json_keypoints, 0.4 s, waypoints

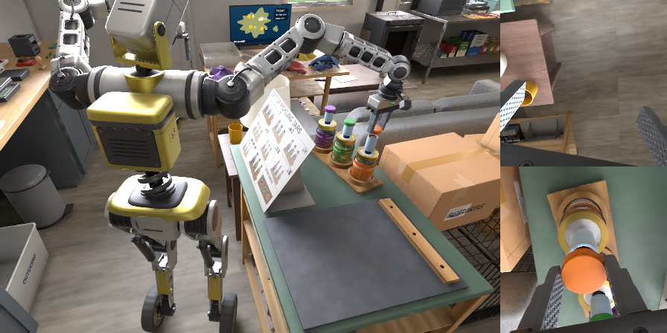R 250 -681 1018, 4 3 -100, -53 85 0, 41. L 477 86 1156, 0 0 -100, 0 100 0, 110. Base. Camera -659 -343 1530, 78 8 -62, 11 -99 1
{"right": {"points": [245.2, -684.6, 1138.0, 266.1, -706.9, 1018.1, 234.1, -655.5, 1018.3]}, "left": {"points": [477.4, 86.3, 1275.6, 477.4, 151.3, 1155.5, 477.5, 21.3, 1155.6]}, "base": [0.0, 0.0, 0.000]}

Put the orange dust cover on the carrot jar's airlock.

{"right": {"points": [245.0, -684.8, 1111.7, 263.3, -702.9, 991.8, 236.6, -659.9, 991.9]}, "left": {"points": [477.4, 86.0, 1275.5, 477.5, 151.0, 1155.5, 477.6, 21.0, 1155.5]}, "base": [-0.1, 0.0, 0.000]}
